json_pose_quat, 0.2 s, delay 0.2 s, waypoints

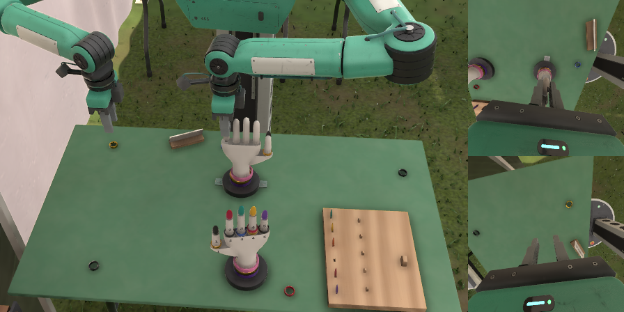R 434 -260 178, -1 1 -100, -100 -8 1, 31. L 431 27 196, 0 0 -100, -100 -6 0, 13. Base. Camera 1388 207 1094, -69 -12 -71, -16 99 -1
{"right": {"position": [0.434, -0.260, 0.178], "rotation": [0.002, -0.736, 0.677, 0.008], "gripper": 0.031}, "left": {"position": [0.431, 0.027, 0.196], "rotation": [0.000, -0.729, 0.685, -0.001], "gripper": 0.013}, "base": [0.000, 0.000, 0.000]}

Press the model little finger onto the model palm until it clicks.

{"right": {"position": [0.434, -0.259, 0.179], "rotation": [-0.001, -0.740, 0.672, 0.006]}, "left": {"position": [0.431, 0.027, 0.189], "rotation": [0.001, -0.732, 0.681, -0.001], "gripper": 0.000}, "base": [0.000, -0.001, -0.001]}
